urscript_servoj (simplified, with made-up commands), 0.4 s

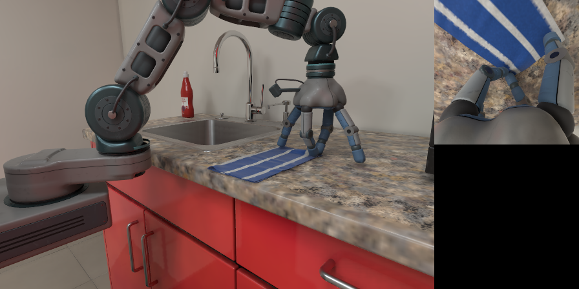R joints 33 4 27 83 0 71 -35, 540 -354 931, 0 0 -100, 100 -5 0, 0, tips 0 -8 158, 98 0 156, 0 8 159, -98 0 156. Torso joints 524. Camera -50 -664 1096, 65 72 -23, 74 -68 -3
servoj([0.5803, 0.0753, 0.4661, 1.4439, 0.0018, 1.2347, -0.6058])
rq_move(255)
set_thumb([0.000, -0.008, 0.158])
set_index([0.098, 0.000, 0.156])
set_middle([0.000, 0.008, 0.159])
set_ring([-0.098, 0.000, 0.156])
set_torso([0.524])

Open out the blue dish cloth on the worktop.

servoj([0.5804, 0.0752, 0.4601, 1.4354, 0.0016, 1.2478, -0.6056])
set_thumb([0.000, -0.003, 0.153])
set_index([0.110, 0.000, 0.149])
set_middle([0.000, -0.002, 0.150])
set_ring([-0.109, 0.000, 0.149])
